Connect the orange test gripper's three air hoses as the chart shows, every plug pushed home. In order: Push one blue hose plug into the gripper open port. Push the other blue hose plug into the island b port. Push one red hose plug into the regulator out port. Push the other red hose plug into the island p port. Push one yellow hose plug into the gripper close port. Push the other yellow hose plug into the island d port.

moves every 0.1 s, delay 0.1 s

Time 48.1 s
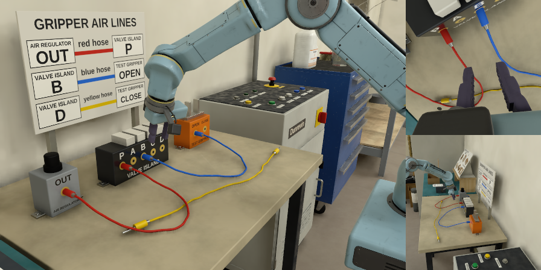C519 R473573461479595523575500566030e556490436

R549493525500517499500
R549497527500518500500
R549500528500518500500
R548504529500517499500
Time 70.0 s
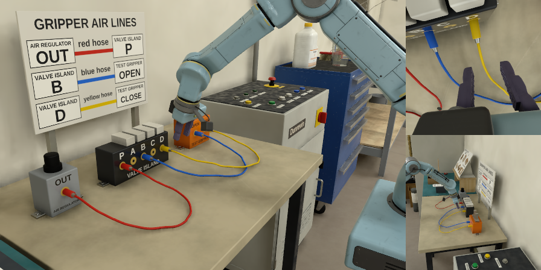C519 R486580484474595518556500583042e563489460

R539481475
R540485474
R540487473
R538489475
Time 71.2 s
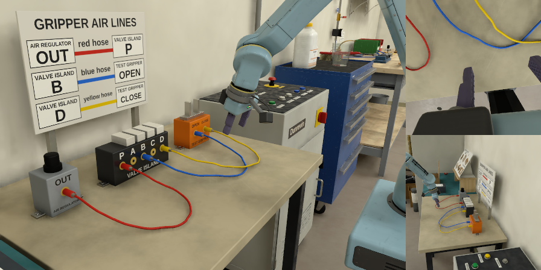C519 R518569463475595517556500583072e590466444

hold
hold
hold
hold
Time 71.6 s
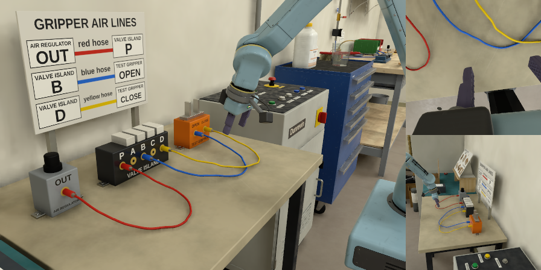C519 R518569463475595517556500583072e590466444

hold
hold
hold
hold
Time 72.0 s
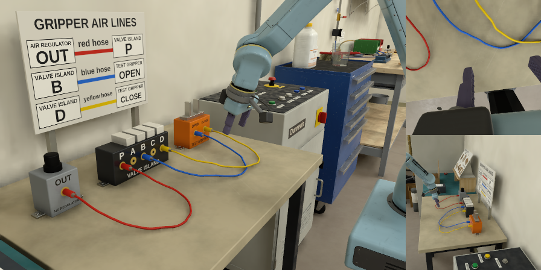C519 R518569463475595517556500583072e590466444

done
